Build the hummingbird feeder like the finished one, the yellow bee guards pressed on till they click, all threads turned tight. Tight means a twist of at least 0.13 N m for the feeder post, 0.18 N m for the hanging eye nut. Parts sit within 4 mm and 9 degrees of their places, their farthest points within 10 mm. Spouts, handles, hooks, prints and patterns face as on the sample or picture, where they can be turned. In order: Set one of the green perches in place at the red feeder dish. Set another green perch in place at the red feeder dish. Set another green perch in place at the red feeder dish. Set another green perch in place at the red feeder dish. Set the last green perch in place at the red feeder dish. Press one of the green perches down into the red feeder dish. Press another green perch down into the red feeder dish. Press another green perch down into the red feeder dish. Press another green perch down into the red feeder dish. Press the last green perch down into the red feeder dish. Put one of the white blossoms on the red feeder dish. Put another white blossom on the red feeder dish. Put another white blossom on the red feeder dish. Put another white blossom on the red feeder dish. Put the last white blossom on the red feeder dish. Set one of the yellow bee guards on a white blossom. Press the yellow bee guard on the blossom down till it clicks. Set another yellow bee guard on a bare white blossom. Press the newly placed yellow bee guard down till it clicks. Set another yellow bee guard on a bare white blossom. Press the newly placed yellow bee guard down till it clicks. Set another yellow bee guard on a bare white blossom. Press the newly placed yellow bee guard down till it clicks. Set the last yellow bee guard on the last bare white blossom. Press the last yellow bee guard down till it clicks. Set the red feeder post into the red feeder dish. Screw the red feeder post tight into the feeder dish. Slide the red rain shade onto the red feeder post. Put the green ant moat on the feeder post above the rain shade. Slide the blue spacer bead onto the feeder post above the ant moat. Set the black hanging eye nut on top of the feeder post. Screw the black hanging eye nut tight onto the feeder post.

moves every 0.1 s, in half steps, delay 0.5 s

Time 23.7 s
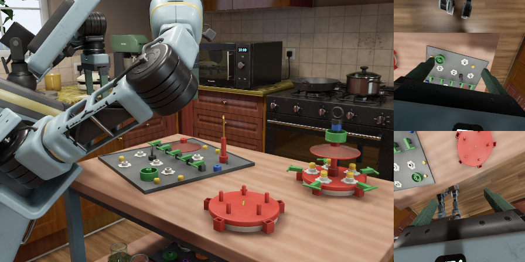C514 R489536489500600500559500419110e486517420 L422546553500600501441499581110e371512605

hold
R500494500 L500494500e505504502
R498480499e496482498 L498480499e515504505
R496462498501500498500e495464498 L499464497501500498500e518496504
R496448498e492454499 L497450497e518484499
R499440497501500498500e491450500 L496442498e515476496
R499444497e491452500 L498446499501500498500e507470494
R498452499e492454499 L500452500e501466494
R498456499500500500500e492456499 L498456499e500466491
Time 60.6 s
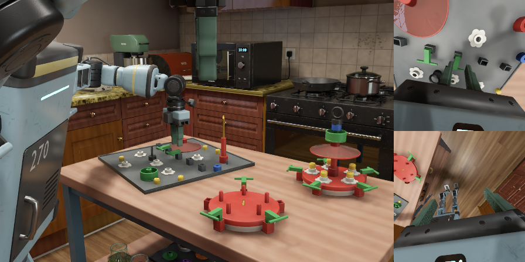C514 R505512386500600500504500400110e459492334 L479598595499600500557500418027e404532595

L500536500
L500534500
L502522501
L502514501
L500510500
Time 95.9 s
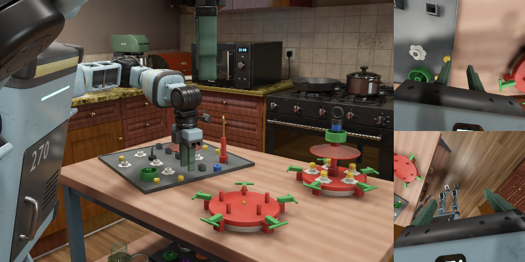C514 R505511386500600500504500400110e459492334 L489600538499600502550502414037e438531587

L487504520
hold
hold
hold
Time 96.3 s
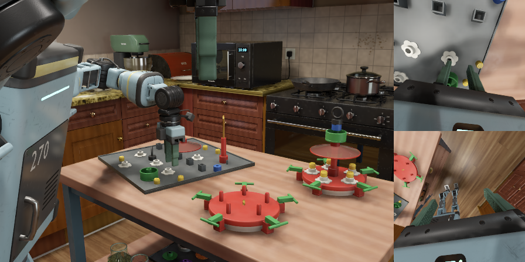C514 R505511386500600500504500400110e460492334 L476602557499600501551501414037e414532594

L500520500
L500538500
L500538500
L500526500
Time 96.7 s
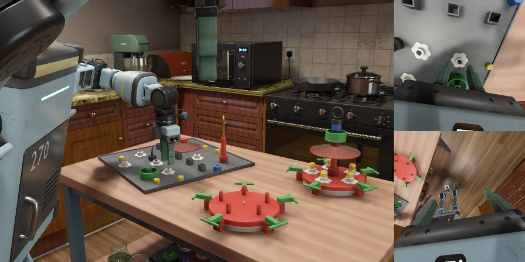C514 R505512386500600500504500400110e460493334 L473603560499600501550501414037e407532595

L500516500
L500510500
hold
hold
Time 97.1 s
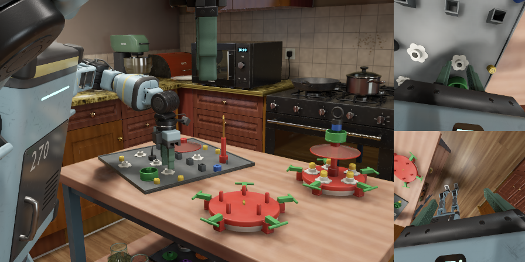C514 R505512386500600500504500400110e460492334 L474608560499600501550501414037e409533595

L500500500500500500481
hold
hold
hold
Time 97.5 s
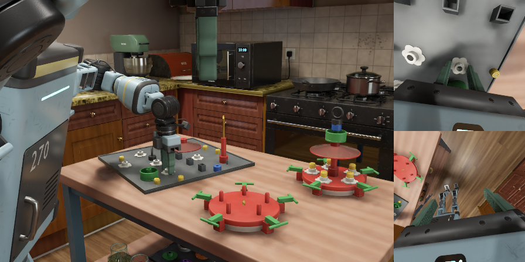C514 R505512386500600500504500400110e460492334 L474611561499600501550501414037e410533595

hold
L500500500500500500496
hold
hold
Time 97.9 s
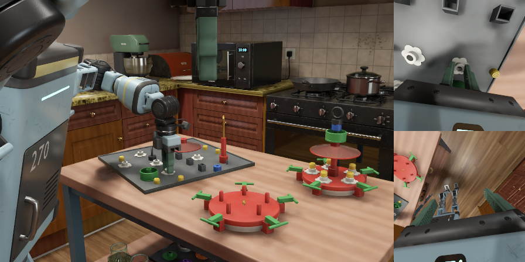C514 R505512386500600500504500400110e460492334 L474611561499600501550501414022e410533595

L501486498
L503472493500502500500
L515458476500504500500
L526454457500508500500
L540460435500512500500e565488491
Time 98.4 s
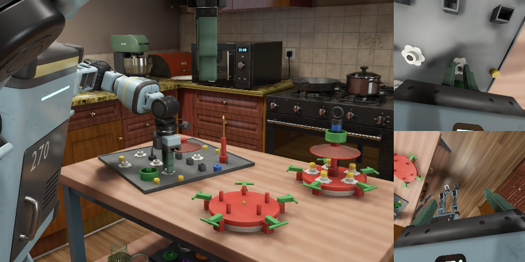C514 R505512386499600500504500400110e460493334 L474611561499600501550501414019e410533595

L548472416499516502500e591486481
L555482406499518502500e603486474
L554490403500516500500e609490461
L555492404500516500500
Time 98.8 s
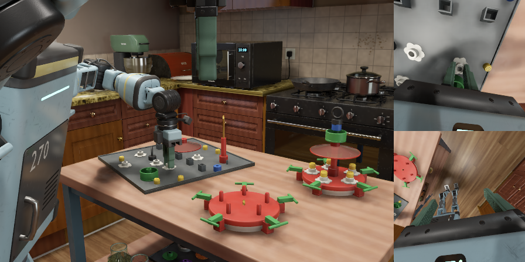C514 R505511386500600500504500400110e460493334 L476604557499600501549501413019e411533595

L555490404498518499500
L555494406500518500500
L555494406500518500500
L555492406498516499500e583490430
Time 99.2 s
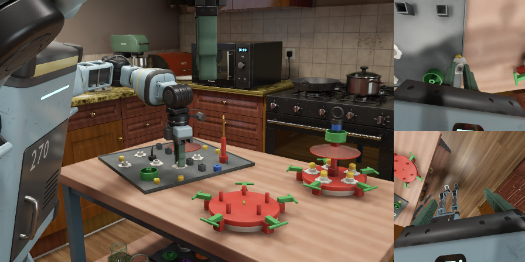C514 R505512386499600500504500400110e459492334 L486599539499600501538501407019e429530591

L555492406498516499500
L554492408501518498500
L549496414501516498500
L538500434500512500500
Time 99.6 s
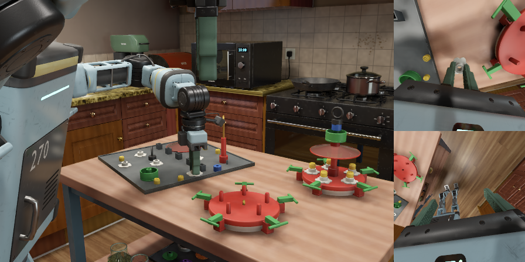C514 R505512386500600500504500400110e459492334 L499597519499600501526502403019e451529580

L526500457498508499500
L513500480
hold
hold
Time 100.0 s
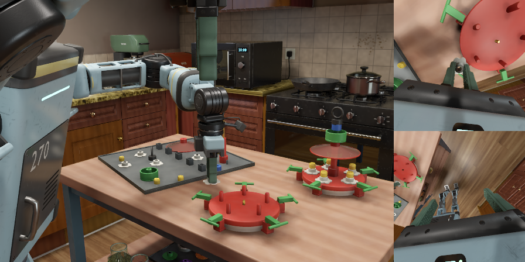C514 R505512386500600500504500400110e460493334 L510596499499600502513502401019e468528563

hold
L499506502
L499512502501500498500
L500516500
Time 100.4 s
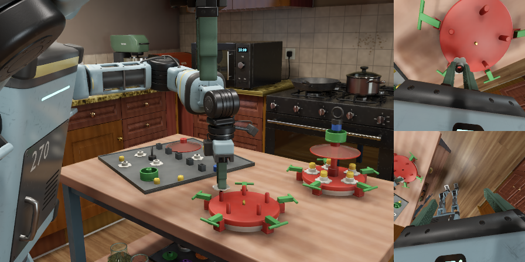C514 R505512386500600500504500400110e460492334 L515596491499600501508501400019e474529554

L500514500
L500514500
L500516500e502500496
L500520500
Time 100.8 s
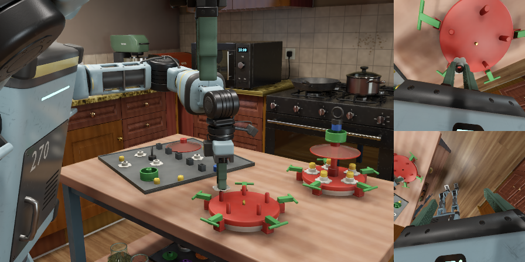C514 R505512386499600500504500400110e460493334 L515596491500600501508501400019e474529554

L500520500
L500520500
L500516500
L500510500
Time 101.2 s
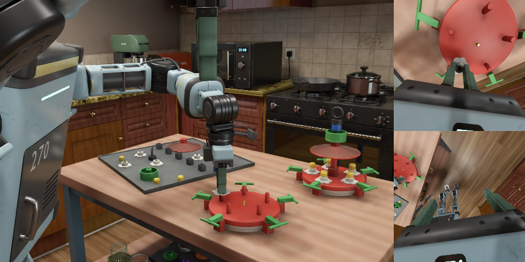C514 R505512386499600500504500400110e460493334 L515600491500600501508501400019e474531554

L500506500
hold
L500502500
hold
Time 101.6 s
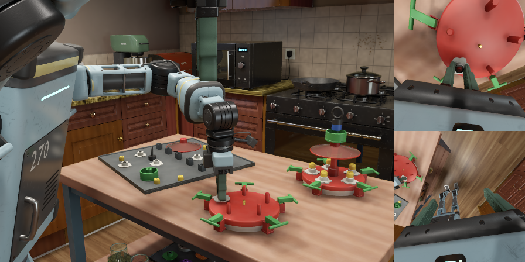C514 R505512386499600500504500400110e460492334 L515604491500600501508501400020e475532553

hold
L500500500500500500510
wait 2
L500500500
L500492500
